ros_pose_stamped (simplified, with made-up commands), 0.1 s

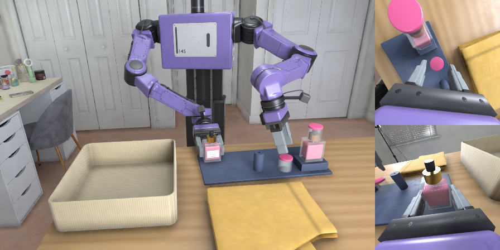R 571 142 39, 91 33 -25, 34 -94 0, 62. L 596 373 93, 10 32 -94, 96 -29 0, 53. Camera 1398 271 491, -89 -23 -39, -23 97 -4
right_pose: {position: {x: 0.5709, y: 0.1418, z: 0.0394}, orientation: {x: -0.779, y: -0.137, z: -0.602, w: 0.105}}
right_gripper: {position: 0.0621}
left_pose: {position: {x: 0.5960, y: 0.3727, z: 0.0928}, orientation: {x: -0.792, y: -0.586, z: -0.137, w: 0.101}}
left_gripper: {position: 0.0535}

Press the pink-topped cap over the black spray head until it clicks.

right_pose: {position: {x: 0.5722, y: 0.1420, z: 0.0373}, orientation: {x: -0.780, y: -0.138, z: -0.601, w: 0.105}}
right_gripper: {position: 0.0520}
left_pose: {position: {x: 0.5965, y: 0.3771, z: 0.0906}, orientation: {x: -0.787, y: -0.593, z: -0.136, w: 0.102}}
